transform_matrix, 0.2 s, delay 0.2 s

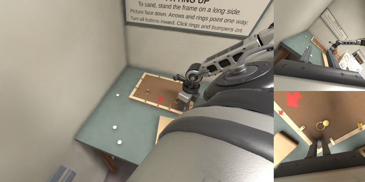R 177 -498 34, -6 0 -100, -4 -100 0, 17. L 283 18 151, 35 -93 0, -78 -30 55, 49. Base. Head -47 46. Camera 95 -60 539, 47 -51 -72, -73 -68 0
right matrix: 0.998 -0.037 -0.058 0.177 -0.037 -0.999 0.002 -0.498 -0.058 0.000 -0.998 0.034; gripper: 0.017
left matrix: 0.513 -0.781 0.355 0.283 0.195 -0.297 -0.935 0.018 0.836 0.549 0.000 0.151; gripper: 0.049
base: 0.000 0.000 0.000
head: -0.825 0.801

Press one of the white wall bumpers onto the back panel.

right matrix: 0.998 -0.038 -0.058 0.177 -0.038 -0.999 0.002 -0.498 -0.058 0.000 -0.998 0.035; gripper: 0.032
